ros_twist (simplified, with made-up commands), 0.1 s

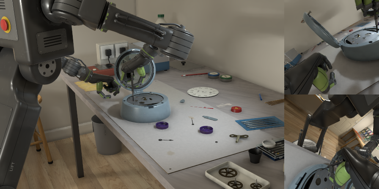R 366 -132 123, -2 10 -99, -77 63 8, 0, tips 17 36 106, 19 53 108, 6 45 63, -10 43 55, -22 42 50. L 450 52 26, 16 -33 -93, -83 46 -31, 3, tips 17 -34 107, 18 -60 107, 6 -43 74, -10 -40 66, -21 -39 59. Base. Camera -620 -997 554, 73 60 -33, 62 -78 -4

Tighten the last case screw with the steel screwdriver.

right_twist: {linear: {x: -0.002, y: -0.004, z: 0.001}, angular: {x: 0.00, y: 0.02, z: 1.53}}
right_gripper: {position: 0.000}
right_thumb: {thumb_x: 0.000, thumb_y: 0.000, thumb_z: 0.000}
right_index: {index_x: 0.000, index_y: 0.000, index_z: 0.000}
right_middle: {middle_x: 0.000, middle_y: 0.000, middle_z: 0.000}
right_ring: {ring_x: 0.000, ring_y: 0.000, ring_z: 0.000}
right_little: {little_x: 0.000, little_y: 0.000, little_z: 0.000}
left_twist: {linear: {x: 0.000, y: 0.003, z: 0.000}, angular: {x: 0.00, y: 0.00, z: 0.00}}
left_gripper: {position: 0.003}
left_thumb: {thumb_x: 0.000, thumb_y: 0.000, thumb_z: 0.000}
left_index: {index_x: 0.000, index_y: 0.000, index_z: 0.000}
left_middle: {middle_x: 0.000, middle_y: 0.000, middle_z: 0.000}
left_ring: {ring_x: 0.000, ring_y: 0.000, ring_z: 0.000}
left_little: {little_x: 0.000, little_y: 0.000, little_z: 0.000}
cmd_vel: {linear: {x: 0.000, y: 0.000}, angular: {z: 0.00}}
